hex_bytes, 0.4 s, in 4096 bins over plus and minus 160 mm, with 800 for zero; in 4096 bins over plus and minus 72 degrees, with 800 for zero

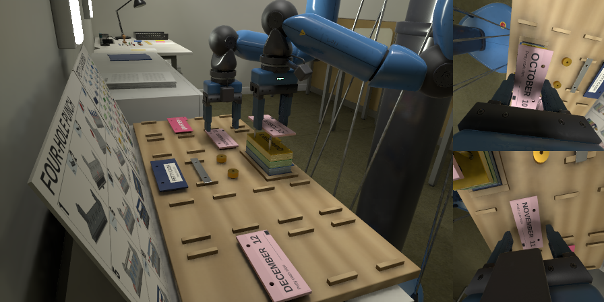R -4 304 851, 0 100 0, -94 0 -34, 71. L 111 245 715, 0 100 0, -94 0 -34, 55. Base. Camera 372, 1 41 91, 100 -3 0

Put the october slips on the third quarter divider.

8008008008008008003E77FF8018728008008007A6800800800
